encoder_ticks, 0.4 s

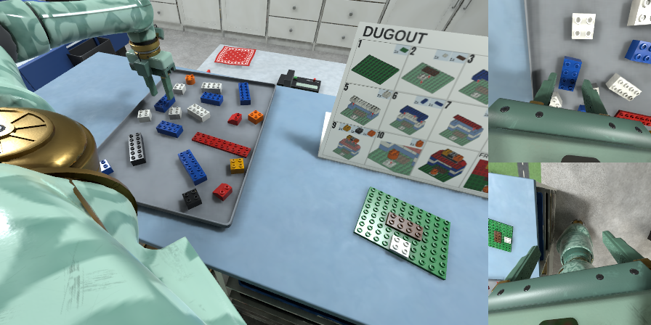R joints 158 75 -99 129 -112 148 -141, 340 -323 296, 0 0 -100, -63 -78 0, 110. L joints 88 97 -81 82 123 -97 43, 381 658 52, 1 0 -100, 48 -88 0, 46. Torso joints 179. Base. Head 50 51. Camera 191 57 444, 41 48 -78, 76 -65 0
3846,2905,926,3513,770,3733,446,110,3046,3156,1128,2984,3446,950,2534,46,179,0,0,2048,2613,2630

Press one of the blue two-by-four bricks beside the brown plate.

3846,2905,926,3513,770,3733,446,110,3030,3147,1108,2975,3432,997,2512,46,179,0,0,2048,2612,2630
